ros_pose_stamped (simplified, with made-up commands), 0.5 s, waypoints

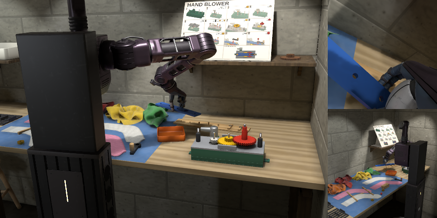R 436 -275 110, 0 1 -100, 82 -57 0, 38, tips 13 14 105, 20 64 105, 5 64 105, -9 36 47, -18 35 43. Base. Camera -1077 -582 579, 93 23 -29, 23 -97 -4
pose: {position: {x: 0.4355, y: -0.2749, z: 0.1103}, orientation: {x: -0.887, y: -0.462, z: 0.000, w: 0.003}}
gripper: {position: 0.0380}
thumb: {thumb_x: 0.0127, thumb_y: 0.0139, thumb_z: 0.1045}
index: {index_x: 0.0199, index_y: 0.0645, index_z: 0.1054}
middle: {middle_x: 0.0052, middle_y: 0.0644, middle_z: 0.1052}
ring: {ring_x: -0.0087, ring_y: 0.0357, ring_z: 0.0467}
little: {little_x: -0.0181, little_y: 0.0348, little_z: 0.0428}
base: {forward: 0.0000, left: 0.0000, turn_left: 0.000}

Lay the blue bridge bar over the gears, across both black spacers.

pose: {position: {x: 0.2939, y: -0.4078, z: 0.1329}, orientation: {x: -0.785, y: -0.620, z: -0.001, w: 0.002}}
gripper: {position: 0.0231}
thumb: {thumb_x: 0.0147, thumb_y: 0.0438, thumb_z: 0.0956}
index: {index_x: 0.0186, index_y: 0.0479, index_z: 0.1013}
middle: {middle_x: 0.0050, middle_y: 0.0496, middle_z: 0.1008}
ring: {ring_x: -0.0090, ring_y: 0.0351, ring_z: 0.0471}
little: {little_x: -0.0176, little_y: 0.0340, little_z: 0.0435}
base: {forward: 0.0002, left: -0.0002, turn_left: 0.000}
